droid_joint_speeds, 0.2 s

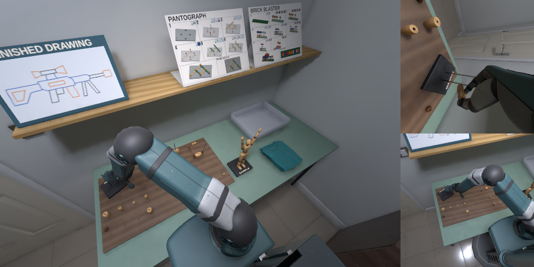R joints -35 55 99 -23 -60, 603 358 169, 64 -19 -75, 19 98 -8, 6, tips 16 32 125, 15 61 126, 6 44 66. Torso joints 755. Base. Head -28 47. Camera 11 136 947, 61 -32 -73, -46 -89 0

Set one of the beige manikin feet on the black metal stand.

[-0.19, -0.03, -0.43, 0.49, -0.08, 1.00, 0.000, 0.000, 0.000, 0.000, 0.000, 0.000, 0.000, 0.000, 0.000, 0.000, 0.000, 0.000, 0.00, 0.00, 0.00]
